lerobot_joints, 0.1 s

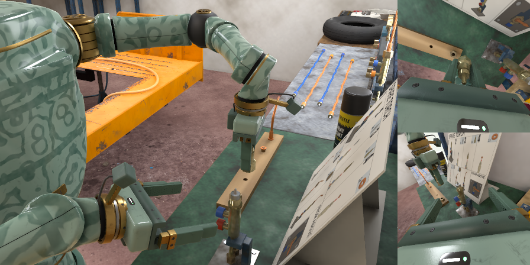R joints 67 47 -80 120 -164 26 -139, 497 -22 208, 55 79 -26, 82 -57 0, 110. L joints 98 41 -95 92 125 -105 92, 512 218 164, 0 0 -100, 14 -99 0, 29. Torso joints 374. Base. Camera 719 -432 602, -39 78 -48, 90 44 -1
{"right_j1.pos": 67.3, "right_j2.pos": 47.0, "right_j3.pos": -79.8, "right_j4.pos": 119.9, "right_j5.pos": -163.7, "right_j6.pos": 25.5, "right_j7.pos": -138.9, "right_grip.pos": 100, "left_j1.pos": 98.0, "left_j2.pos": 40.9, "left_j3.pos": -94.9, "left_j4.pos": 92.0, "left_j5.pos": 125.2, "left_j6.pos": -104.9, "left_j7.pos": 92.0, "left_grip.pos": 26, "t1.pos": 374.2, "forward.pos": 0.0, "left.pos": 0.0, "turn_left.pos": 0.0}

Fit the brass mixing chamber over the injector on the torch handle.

{"right_j1.pos": 67.4, "right_j2.pos": 47.1, "right_j3.pos": -79.8, "right_j4.pos": 119.9, "right_j5.pos": -163.6, "right_j6.pos": 25.5, "right_j7.pos": -138.9, "right_grip.pos": 100, "left_j1.pos": 101.0, "left_j2.pos": 32.6, "left_j3.pos": -94.7, "left_j4.pos": 87.4, "left_j5.pos": 129.3, "left_j6.pos": -107.1, "left_j7.pos": 94.0, "left_grip.pos": 21, "t1.pos": 374.2, "forward.pos": 0.2, "left.pos": -0.1, "turn_left.pos": 0.0}
